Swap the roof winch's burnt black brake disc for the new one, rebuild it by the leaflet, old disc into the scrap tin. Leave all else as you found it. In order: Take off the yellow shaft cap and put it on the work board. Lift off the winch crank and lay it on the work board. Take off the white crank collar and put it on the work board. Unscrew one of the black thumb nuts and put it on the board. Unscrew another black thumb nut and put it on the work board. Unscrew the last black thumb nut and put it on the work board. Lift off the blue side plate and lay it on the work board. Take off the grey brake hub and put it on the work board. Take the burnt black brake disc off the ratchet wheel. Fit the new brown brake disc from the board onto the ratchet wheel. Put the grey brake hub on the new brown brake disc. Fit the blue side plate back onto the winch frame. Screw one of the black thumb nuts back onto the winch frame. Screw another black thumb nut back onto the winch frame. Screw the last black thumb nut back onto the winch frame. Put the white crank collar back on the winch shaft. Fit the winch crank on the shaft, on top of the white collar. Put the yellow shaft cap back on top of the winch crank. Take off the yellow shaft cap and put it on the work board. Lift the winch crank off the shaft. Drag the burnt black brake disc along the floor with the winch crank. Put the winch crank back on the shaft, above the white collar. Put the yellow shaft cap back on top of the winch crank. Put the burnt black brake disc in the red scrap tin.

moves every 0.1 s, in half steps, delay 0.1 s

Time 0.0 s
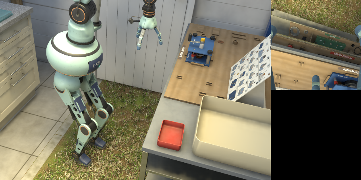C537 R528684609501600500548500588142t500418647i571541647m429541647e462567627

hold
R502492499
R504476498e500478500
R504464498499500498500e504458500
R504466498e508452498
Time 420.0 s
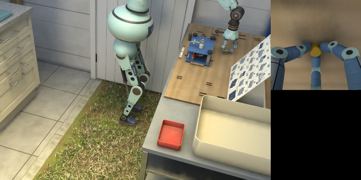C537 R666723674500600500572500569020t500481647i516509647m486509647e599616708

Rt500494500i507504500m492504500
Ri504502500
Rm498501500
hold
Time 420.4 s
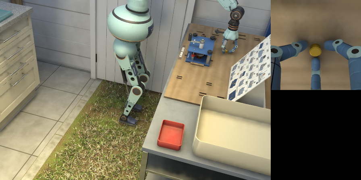C537 R666723674500600500572500569037t500474647i523513647m478513647e599616708

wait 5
R500502500
hold
hold
hold
R500466500t500496500i504502500m496502500
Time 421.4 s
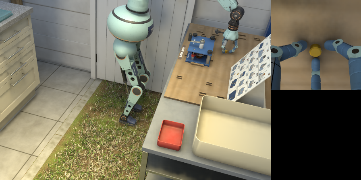C537 R666723674500600500572500569037t500474647i523513647m477513647e599616708

R500434500500502500500
R496420499505512496500t500496500
R491424495513528493500
R480432490523546490500
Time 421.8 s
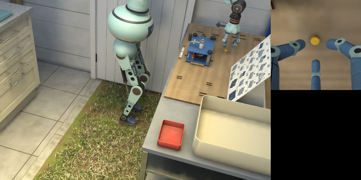C537 R665709673502600503577496564045t500469647i526515647m474515647e596609709

R467442484531562489500
R450442479539572489500
R434436477542576492500
R422430480546576495500
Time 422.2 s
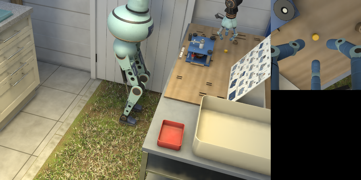C537 R657696670517596522596479519046t500469647i527515647m473515647e586598704

R411426485553576500500
R406428491559574502500
R402430496564574502500
R405436502568572500500
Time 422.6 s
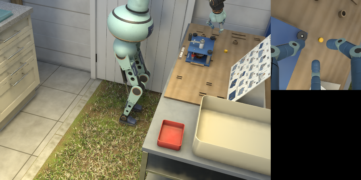C537 R638680668536583543588484456046t500469647i527515647m473515647e570586699

R411440507571570499500
R420450509572568498500
R428460505574566496500
R436470498576566493500
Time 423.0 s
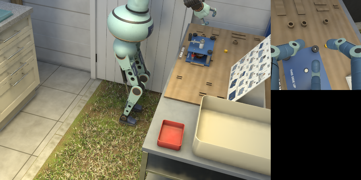C537 R621667670564555553553518417046t500469647i527515647m473515647e554578698

R443480492575564492500
R448494483573562490500
R450508477569560490500
R451524472567560491500
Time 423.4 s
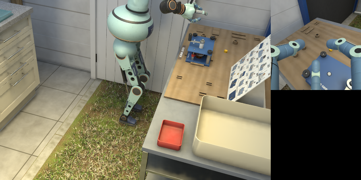C537 R609663667589524538516562423046t500469647i527515647m473515647e544577694

R450536469566560493500
R450548469562558495500
R450556474555554497500
R449564481553550500500
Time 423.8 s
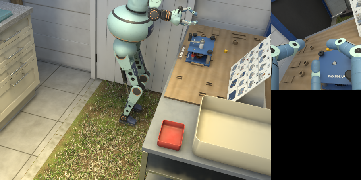C537 R598671659600509502492591460046t500469647i527515647m473515647e538582685

R450568487550546501500
R453568492546542503500
R461560498538534504500
R476536502520520503500
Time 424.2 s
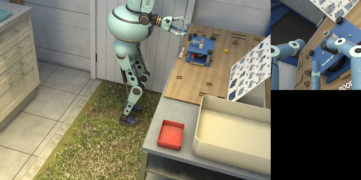C537 R587686655595514473485599499046t500469647i527515647m473515647e534589677

R492514501
hold
hold
R515508494499502494500
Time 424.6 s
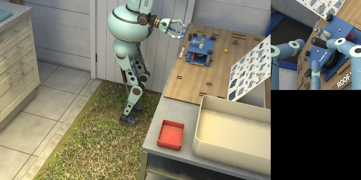C537 R585689655593517469484599505046t500469647i527515647m473515647e534592675

R527518491496502489500
R533516490496502492500
R530508490498502496500
R527500491
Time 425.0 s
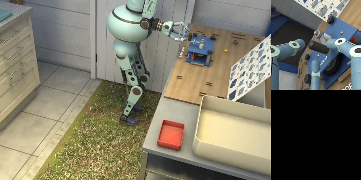C537 R590691654594511467489599504046t500469647i527515647m473515647e539597671

R523500493
R514500495
R504500498
hold
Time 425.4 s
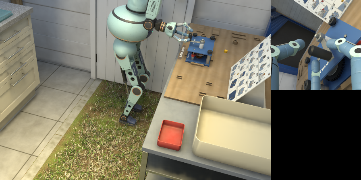C537 R595691652594511467490599503046t500469647i527515647m473515647e543598672

hold
Rt500505500i495497500m504498500
hold
Rt500505500m504498500
Rt500505500i495497500m504497500
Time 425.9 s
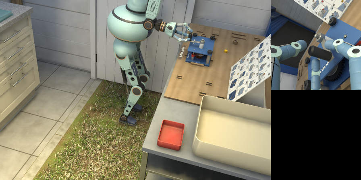C537 R595691652594511467490599503038t500473647i523513647m476514647e543598672

Rt500505500i495497500m504497500
Rt500505500i495497500m504498500
Rt500505500i495497500m505498500
Rt500505500i495497500m505498500
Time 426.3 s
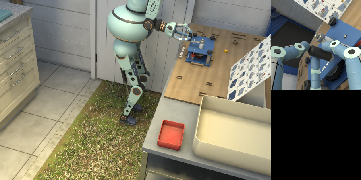C537 R595691652594511467490599503027t500479647i518510647m480511647e543598672

Rt500505500i495497500m505497500
Rt500501499i498499499m501499499
Rt500508496i489494493m511493494
Rt500516491i479488486m521488487
Rt500521488i474485481m527485482
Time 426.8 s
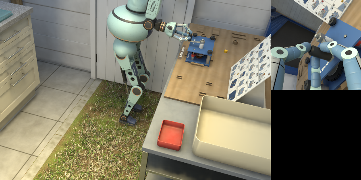C537 R595691652594511467490599503020t500482646i515508647m483509647e543598672

Rt500520489i475487483m526486483
hold
hold
R500496500500500503500t500519490
R500492500502500507500
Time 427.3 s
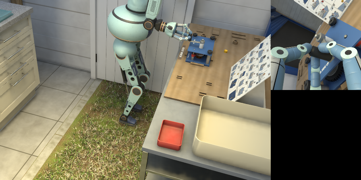C537 R595691652594511467490599503017t500484645i514506645m484508646e543598672

R500490500502500507500
R500488500502500507500
R500488500
R500488500500500503500
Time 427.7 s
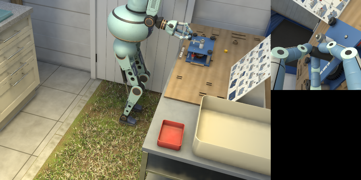C537 R595689652593516467485599505016t500484645i513507646m484509646e543593676

R500488500
R500488500
hold
hold
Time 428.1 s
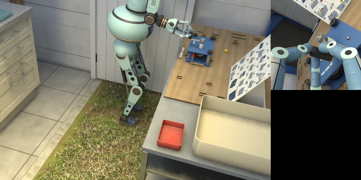C537 R595687652593517467484599505016t500484645i513507645m484509646e542590678

hold
R500488500i475489484m526487483
R500476500
R499472502
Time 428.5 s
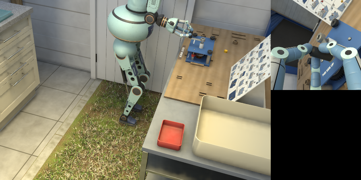C537 R595685652593517467484599505016t500485645i513507646m484509646e542589679

R500474500
R500474500
R500474500
R500474500
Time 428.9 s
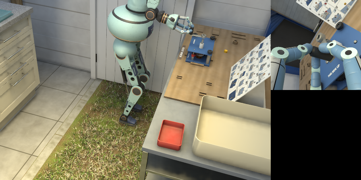C537 R595680652593517467484599505016t500485645i513507646m484509646e541583684

R500478500
R500486500
R500494500
hold
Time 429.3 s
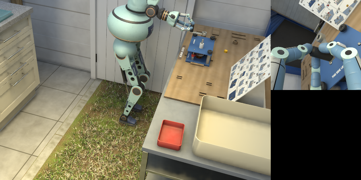C537 R595676652593517467484599505016t500485645i513507646m484509646e540579688

hold
hold
B499499497
B499497490
B498495483
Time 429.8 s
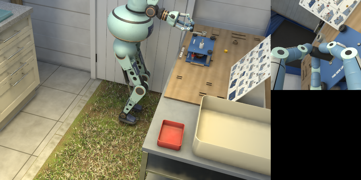C537 R595675652593517467484599505016t500485645i513507646m484509646e540579688

Rt500517491i474490484 B497493476
B496491470
B495489464
B494488458
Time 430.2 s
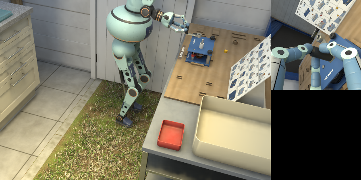C537 R585675643590517459484599506016t500485645i513507646m484509646e534579685

B493486451
Rm527487482 B492485446
B491483441
B491482436
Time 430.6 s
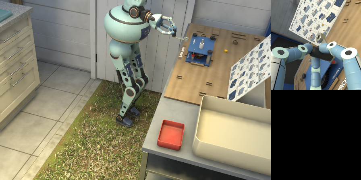C537 R567675632584517448485599508016t500485645i513507646m484509646e520579680

B491481432
B490480428
B489478423
B488477421
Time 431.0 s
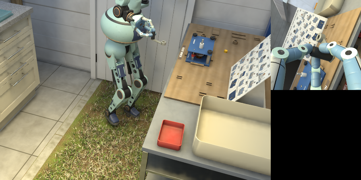C537 R531675618569517430487599512016t500485645i513507646m484509646e500579675

B488477419
B488477418
B488477417
B487476415
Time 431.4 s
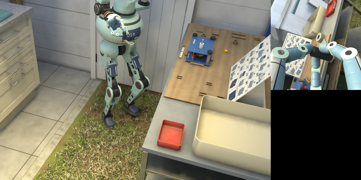C537 R491675612550517415491599514016t500485645i513507646m484509646e476579676

B487475414
B488476416
B488477418
B488478420
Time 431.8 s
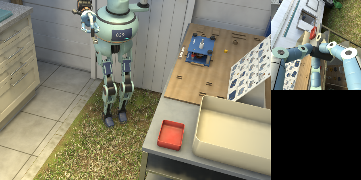C537 R449676617527517405495599516016t500485645i513507646m484509646e450579682

B488478421
B489478424
Rt500516491m528488481 B490479428
B490480430
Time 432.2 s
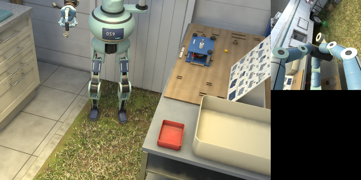C537 R418675629507517402498599517016t500485645i513507646m484509646e429579694

B491482435
B491483439
Ri473490483 B492484445
B493486451
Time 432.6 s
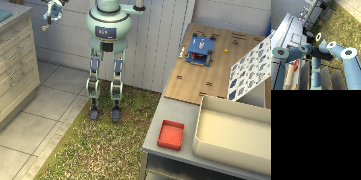C537 R390675646487517402502599517016t500485645i514507646m485509646e414579708

B495488458
B495489463
B496491469
B497493475
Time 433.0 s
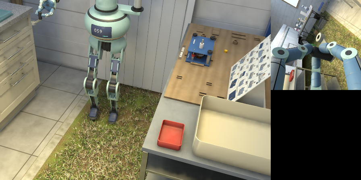C537 R372675662473517405504599517016t500485645i513508646m485509646e406579718

B498495482
B499497489
hold
hold
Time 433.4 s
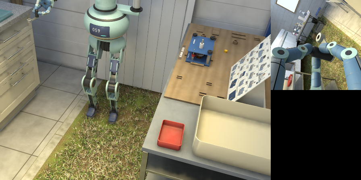C537 R367675668468517407505599516016t500485645i513508646m485509646e403579723

R502502497500498500500
R510508485502490501500
R521516471503482502500t500515492i473491483m528487481
R529526460504474501500
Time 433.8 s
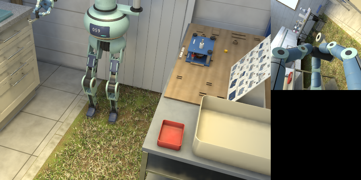C537 R369677665473518405503598517016t500485645i513508646m485509646e402580723

R536532455504468501500
R543536452506464502500
R550540450508460503500
R557546451508454506500
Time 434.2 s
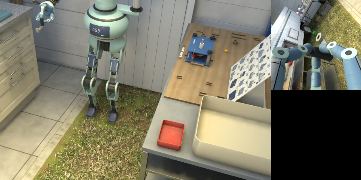C537 R378684655497521402497598522016t500485645i513508646m485509646e399585717

R564552454508450506500
R569558458509448507500
R577564461510444510500
R580570469508440512500
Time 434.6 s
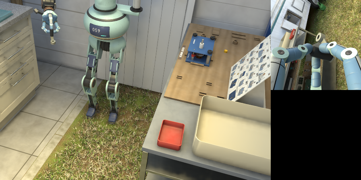C537 R391695646527528408485596524016t500485645i513508646m485509646e395593708

R583578476509436515500
R581584485509434515500
R576588494509432517500
R573596502508428522500
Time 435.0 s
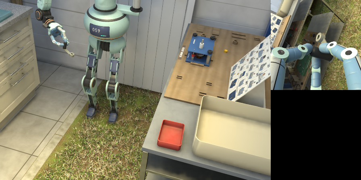C537 R412714641566539436463591517016t500485645i513508646m485509646e394605695

R568602508507426523500
R556604513504426524500
R548604517503426525500
R538606517502424527500
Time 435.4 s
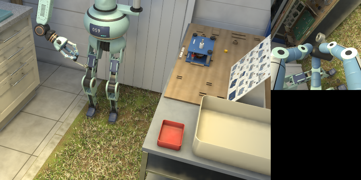C537 R426737645582554480444582493016t500485645i513508646m485509646e398620680

R524604514499426527500
R514600508497430526500
R506596505497432526500
R500588497495434526500
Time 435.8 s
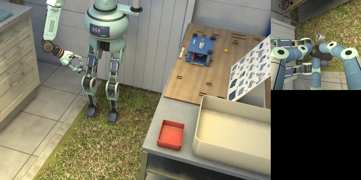C537 R431757648572567518441572464016t500485645i513508646m485509646e408637666

R497580490491438524500
R495574483491442521500t500514493i472491482m528487480
R495566481492448519500
R495558478492452519500
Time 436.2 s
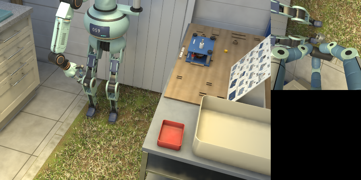C537 R429778646541580544456560433016t500485645i513508646m485509646e420650658

R496550476492456517500
R497542475492462514500
R497532478494470511500
R498518486497482508500
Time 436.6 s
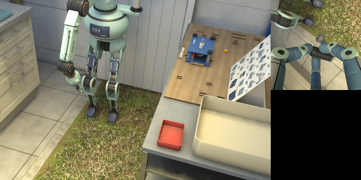C537 R428788641518586548474552418016t500485645i513508646m485509646e430660655

R501506496
hold
hold
hold
R500504503
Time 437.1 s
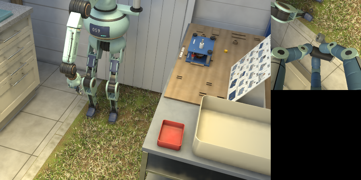C537 R428790640513586548477550417016t500485645i513508646m485509646e433662654

R501514506e501514506
R501524508e501528511
R501532508e503540515
R500532500e504546514
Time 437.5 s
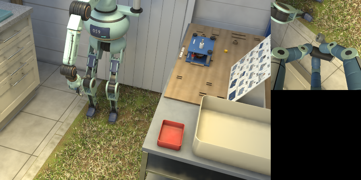C537 R428795642514586549477551417016t500485645i513508646m485509646e433666655

R499538494e504550514
R500548497e504558514
R498552496e503564512
R500552497e503562510
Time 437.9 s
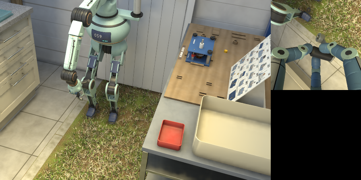C537 R428804642513586549476550417016t500485645i513508646m485509646e434677658

R500548497e501556508
R500540497e501546506
R500538497e502544504
R498536499e500542503
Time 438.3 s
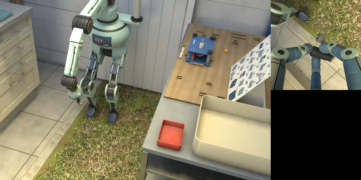C537 R428814641513586548476550417016t500485645i513508646m485509646e435689660

R498536499e500540503
R498536499t500513493m529488480e499540502
R500538500e502540501
R500538500e502540501
